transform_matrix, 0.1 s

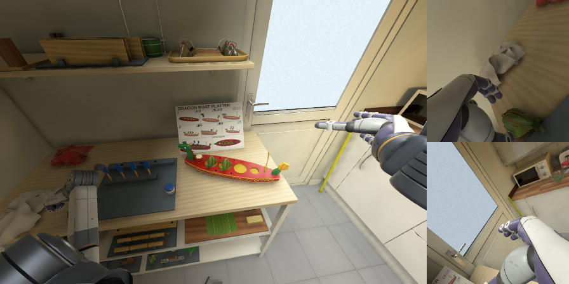R 539 -111 489, 71 62 -33, 67 -75 1, 96, tips 15 -12 123, 21 106 124, 4 106 125, -13 107 122, -28 104 102. L 195 711 71, -23 13 -96, 31 -93 -20, 58, tips 15 -10 125, 24 -83 126, 7 -83 126, -10 -40 66, -21 -40 59. Base. Head 24 38. Camera 129 35 673, 72 32 -62, 40 -91 0
right matrix: 0.242 0.666 0.705 0.539 0.231 -0.746 0.625 -0.111 0.942 0.012 -0.335 0.489; gripper: 0.096; thumb: 0.015 -0.012 0.123; index: 0.021 0.106 0.124; middle: 0.004 0.106 0.125; ring: -0.013 0.107 0.122; little: -0.028 0.104 0.102
left matrix: 0.922 0.312 -0.230 0.195 0.347 -0.929 0.131 0.711 -0.173 -0.201 -0.964 0.071; gripper: 0.058; thumb: 0.015 -0.010 0.125; index: 0.024 -0.083 0.126; middle: 0.007 -0.083 0.126; ring: -0.010 -0.040 0.066; little: -0.021 -0.040 0.059
base: 0.000 0.000 0.000
head: 0.416 0.663

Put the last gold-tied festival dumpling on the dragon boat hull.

right matrix: 0.242 0.666 0.705 0.539 0.232 -0.746 0.625 -0.111 0.942 0.012 -0.335 0.488
left matrix: 0.914 0.332 -0.233 0.192 0.368 -0.921 0.128 0.713 -0.172 -0.202 -0.964 0.046; gripper: 0.053; thumb: 0.015 -0.014 0.125; index: 0.024 -0.082 0.126; middle: 0.007 -0.081 0.125
